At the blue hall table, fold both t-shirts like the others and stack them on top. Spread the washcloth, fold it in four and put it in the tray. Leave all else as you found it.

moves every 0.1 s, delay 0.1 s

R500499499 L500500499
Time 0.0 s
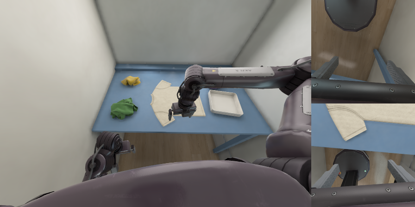C553 R535635325500600500599500517110e601543305 L456654280500600500401500483110e436616193

R499499499
R497500499501499500500
R494502499502497501500 L499499499
R491503499502494502500
R487504500503492503500e499508502
R484505500504490504500e498512502
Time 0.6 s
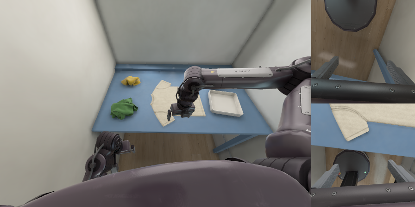C553 R533636325498600502598501522110e601544305 L456654280500600500401500483110e436616193

R480505500505489505500e499512502
R500499499500500500500e499500501 Le501498501
hold
hold
hold
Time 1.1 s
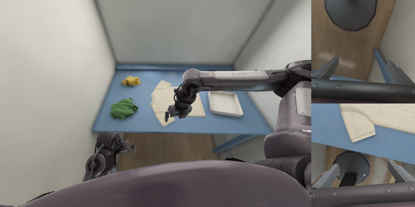C553 R529637325495600504596503529110e600547305 L456655280500600500401500483110e436616193

hold
hold
Le508504500
Le519504498
Le525502498
Le527499499
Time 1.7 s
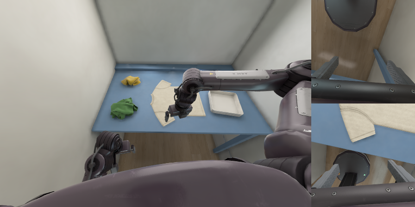C553 R530637325495600504596503529110e601547305 L456654280500600500401500483110e440616192

Le528499500
R499500499 Le529500502
Le529500504
L498500500503500500460e516498500
L495499503508500501460e494496492
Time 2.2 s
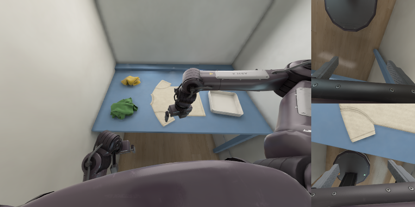C553 R529637325495600504596503529110e600547305 L456654280500600500401500483110e454615192

L492499505512500502460e475495487
L491499505513500502500e464494486
L492498506514502502460e455493488
L493498506513507503462e442490494
L494498505512509504500e435488503
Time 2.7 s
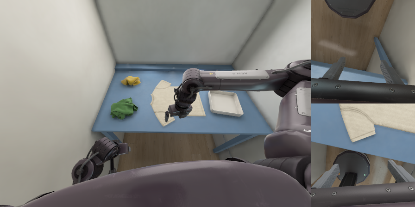C553 R529637325495600504596503529110e600547306 L452653283496598520401499484073e440612186

L495498505510509504500e434486513
L497498504508508504500e431481525
L497498504507508504500e426473536
L496498503507510504500e429463546
L493499502505511505500e443462543
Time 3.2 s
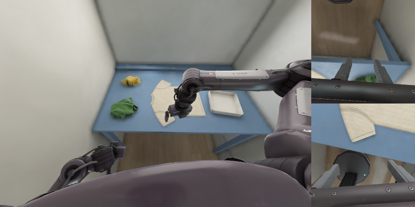C553 R529637325495600504596503529110e601547306 L450652286493592538400493500049e401602196

L497501499500499500500 B500500499
hold
hold
hold
hold
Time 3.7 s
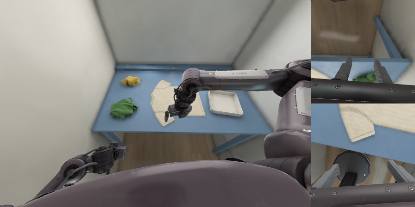C553 R529637325495600504596504529110e599547306 L450652286493592540400492501049e394599199

L498500499
B503495498
B510485492
B518473487
B525463483
B529455479
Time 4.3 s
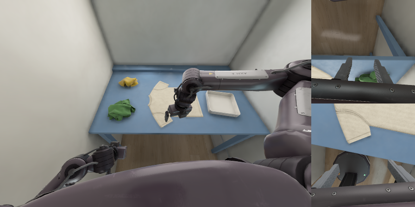C553 R530636326496600505596502529110e603547308 L452652287494591540400493501049e398600202

L505499500 B532450476
L502499497500500500500 B533448475
B533449476
B530453477
B526460480
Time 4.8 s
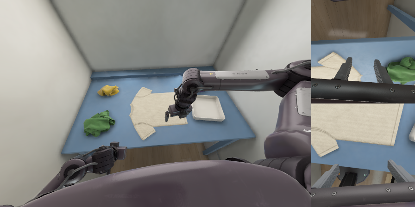C554 R529637325495600504596504529110e600547305 L450652286493592540400492501049e395599198

B522467484
B516477489
B508489494
hold
hold
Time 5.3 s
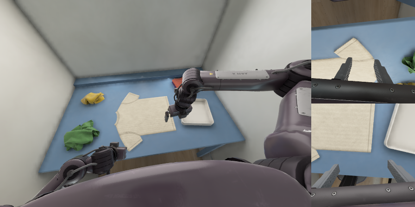C554 R528637324495600504596504529110e599546304 L450652285493592539400492501049e393599197

hold
hold
hold
hold
hold
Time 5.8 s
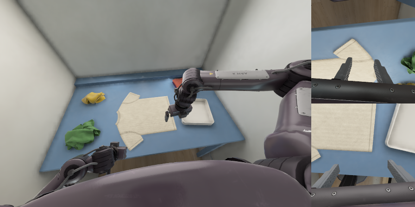C553 R529637325495600504596503529110e601547306 L451652286494592540400492502049e396600199

hold
hold
R501499502
R511496517503501501500
R520492533506502501500
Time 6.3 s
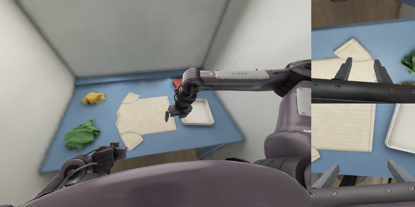C553 R530637326495600504596503529110e601547306 L451652286494592540400492502049e396599199

R524490539507503501500
R525490540508503501500
R524489540508503501500
R523489540507503501500
R524489540507503501500e507496493
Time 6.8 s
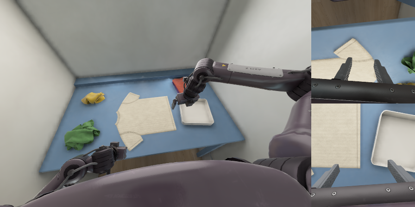C553 R541632346493598517597502524110e607546299 L451652286494592540400492502049e395599199

R524490540508503501500e505496494 Le502502499
R524490540508503501500e503499497
R523489539508503501500e502499498 Le504504498
R523489540508503502500e500499500
R524489539508503501500e499499501
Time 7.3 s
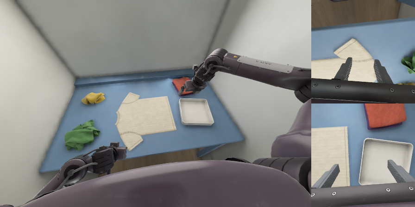C553 R554627369492595531598502519110e610545297 L451652286493592540400492502049e395599199

R524489539508503501500
R523489540507503501500
R523489540507503501500
R521489536507503501500
R514493522505502501500
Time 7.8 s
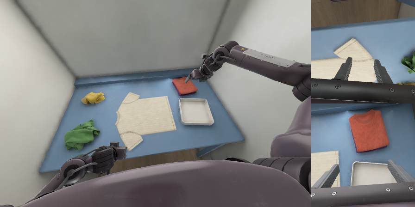C553 R567621392492590543599502514110e608544298 L451652286493592540400492501049e395599199

hold
hold
hold
hold
hold
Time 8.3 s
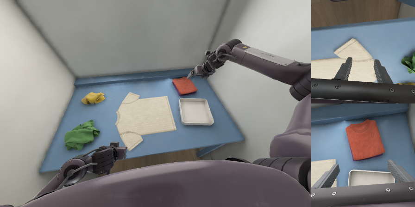C553 R571620398492588547599503513110e608545299 L451652286493592540400492502049e395599199

R499499498
hold
R499498498
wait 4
Le501498496
hold
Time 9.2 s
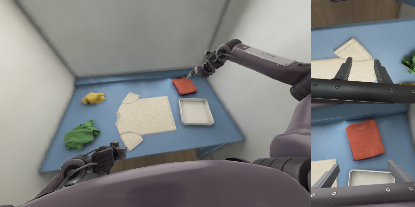C553 R570620398492588547599503513110e608545299 L451652286493592540400492502049e395599199

Le499496495
hold
Le499497497
hold
hold
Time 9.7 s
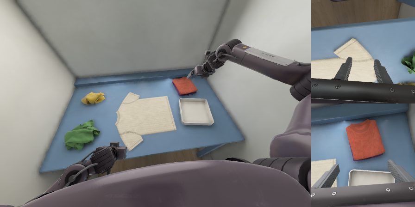C553 R570620398492588547599503513110e608545299 L451652286494592540400492501049e394597197

hold
hold
R492503489499494497460 L502502502499504501488e512512496
R485507479497488495460 L503504506498509503500e526521492
R483509475497486494460 L503504506497511503500e532523489
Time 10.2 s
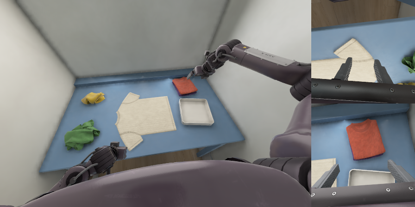C554 R569620396492588546599501516110e608545298 L451652286494592539400492504049e395598196

R483510475497485494500 L504504506497511503500e531520491
R483511476496485494460 L504505506496510503500e527518496
R484511477496486494460 L503504506496510503500
R484511477497486494467 L502504506497511504500
R484513476496486494500 L502504507498511504500
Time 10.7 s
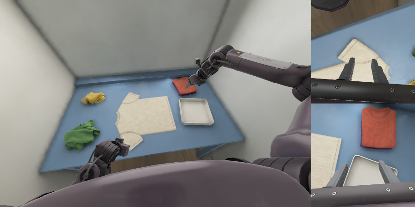C553 R560626384490592538590492543070e608545298 L453655291496594534404487525037e411608193

R484512476496486494500e494498506 L502504506497510503500
R485512477496485495500e495498505 L503504505497510503500
R485512477497485495500e494500506 L503504505497511503500
R486514477497486494500e493501507 L502505505497511503500
R487513478496486494500e491500508 L503505504497510503500
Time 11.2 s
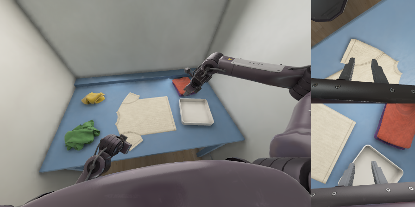C553 R552634371491595529573486566037e607545300 L455658295496595530412483545037e420613195

R487513479496486494500 L503504504498510503500
R486514479497486494500 L502504504498510503500
R487514478497486494500 L502504503497511503500
R488515478496485495500 L502504503496512503500
R488514479496485497500 L503504502495513502500
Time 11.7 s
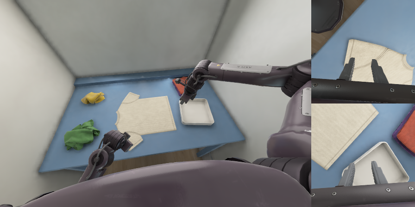C554 R546641359496598521551484584037e603544303 L456660297496597525424481562037e426617199

R488515480496485498500 L503504502495514501500
R488516480496486498500 L503505502495515501500
R488517479496486498500 L503505502495515501500
R488517480496485498500 L502505502494514501500
R489518480496485498500 L502504502494515501500
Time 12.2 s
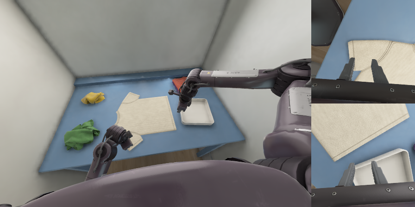C553 R539650349496599512525489596037e598547307 L458662299499599516445486582037e438621203

R490518481496485498500e486504510 L502504501495515501500
R490518481496485498500 L502505501495514501500
R490518482496486498500 L501505501494514501500
R490520481496485498500 L501504500494515501500
R491518482497486498500 L501504500495514500500
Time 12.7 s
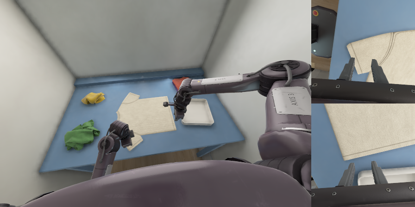C553 R534662339498600504496496600037e592551311 L459666300500600505470495595037e447623209

R495510489498492499500 L501502500497508500500
hold
R500499499
R500499498
L499500499
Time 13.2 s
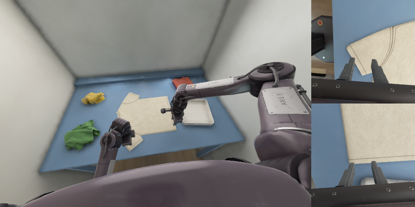C554 R532667334499600500483500599037e588553313 L460667300500600500483500598037e450623212

hold
hold
L499500498
hold
hold
L499499499
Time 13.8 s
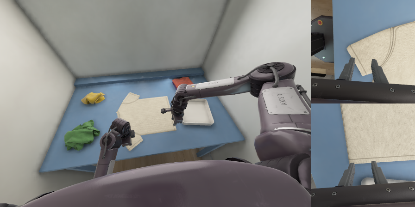C554 R532667334499600500483500599037e588553313 L459667300500600500482500598037e449623212

hold
R499502499 L499502499
R499508499e497508502 L500509499e500509502
R500516499e497516501 L500516499e500518502
R500519499e499520501 L499519499e500522502
R500515499e499518501 L499516499e501519502
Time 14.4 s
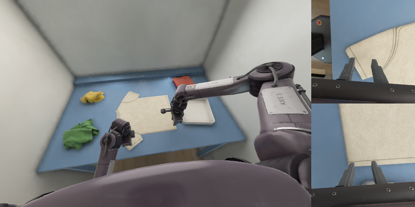C553 R532667334499600500483500599037e588552313 L459667300500600500482500598037e449622212

R500508499e499511501 L500509499e501512502
Le501504502
hold
R499500499
hold
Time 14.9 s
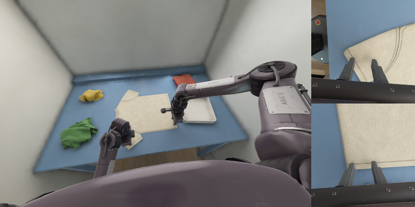C553 R532666334499600500483500599037e588552313 L459667300500600500482500598037e449623212

hold
R499502495500499499500 L498502495
R498506488 L495506490501501501500
R497506487500500499500 L495506490
hold
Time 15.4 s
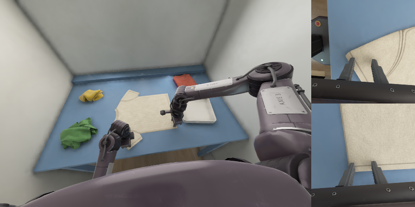C554 R531668331500600500482500598037e587553313 L458669298499600500483500599037e448623209

R499500498
L500500499
hold
hold
hold
L500499499
